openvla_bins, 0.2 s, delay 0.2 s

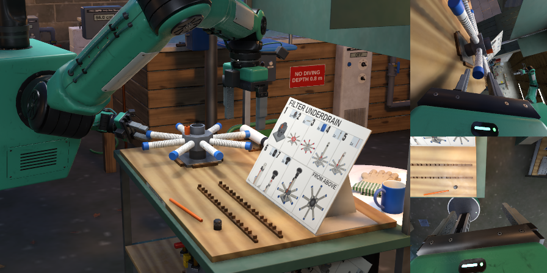R 88 -41 1362, 0 96 28, 53 23 -82, 110. L -213 -10 2194, 83 23 -51, -21 -71 -67, 40. Base. Camera 698, -1 -96 -28

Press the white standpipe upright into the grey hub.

128 128 128 128 128 128 255 124 102 123 128 128 128 93 128 128 128
